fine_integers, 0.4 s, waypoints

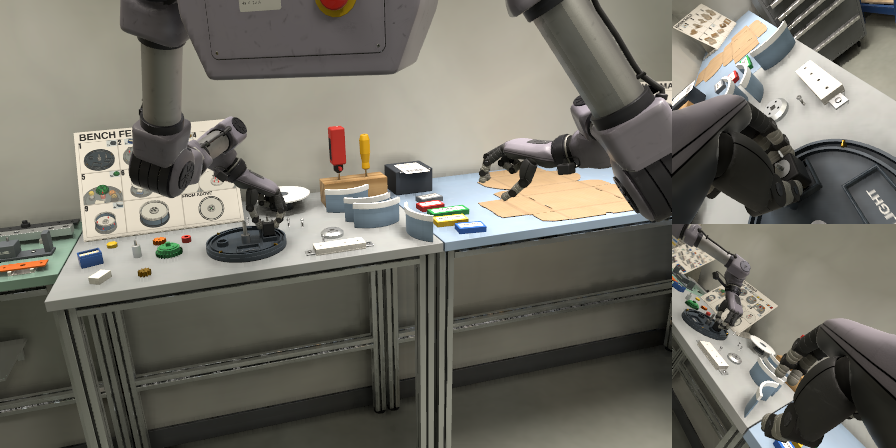R 430 -220 177, 25 51 -83, 37 74 56, 40, tips 15 19 124, 23 74 126, 5 75 125, -11 40 66, -27 38 60. L 478 315 55, 0 -3 -100, -48 87 -2, 23, tips 15 -29 124, 22 -66 126, 5 -66 125, -12 -42 56, -28 -39 51. Base. Camera -702 -228 503, 90 28 -34, 28 -96 -6
42974,-21995,17739,6539,28063,8678,4007,1484,1932,12448,2292,7413,12570,500,7464,12512,-1129,3997,6620,-2702,3750,5963,47781,31485,5508,7828,-30354,388,2253,1474,-2879,12428,2219,-6641,12556,500,-6622,12528,-1172,-4228,5605,-2754,-3923,5122,0,0,0

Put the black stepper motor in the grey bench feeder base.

42998,-22017,17746,6540,28068,8677,4055,1453,1873,12459,2303,7427,12572,500,7499,12521,-1129,3993,6555,-2703,3749,5971,47768,31425,4452,7841,-30352,387,765,1689,-4928,11765,2123,-5475,12240,500,-5542,12132,-1154,-4185,5621,-2722,-3893,5199,12,28,4
